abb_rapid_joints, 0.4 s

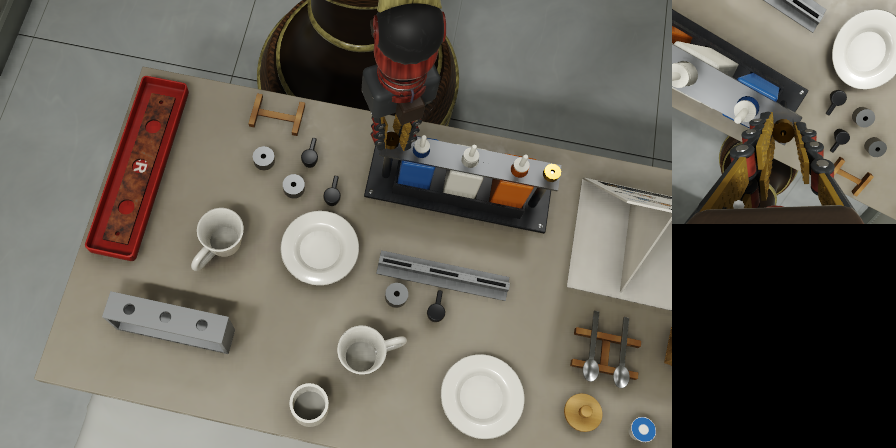R joints -38 18 33 90 0 39 -16, 476 352 153, 0 0 -100, 82 -58 0, 22. Torso joints 255. Camera 964 582 1221, -29 -19 -94, -57 82 0
MoveAbsJ [-38.3,18.1,32.8,90.0,-0.3,38.9,-16.3], vmax, fine, tool0;
g_MoveTo 22.1;
Set_torso [255.2];

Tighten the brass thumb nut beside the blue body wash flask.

MoveAbsJ [-38.1,17.9,33.0,90.1,0.3,38.6,39.6], vmax, fine, tool0;
g_MoveTo 16.7;
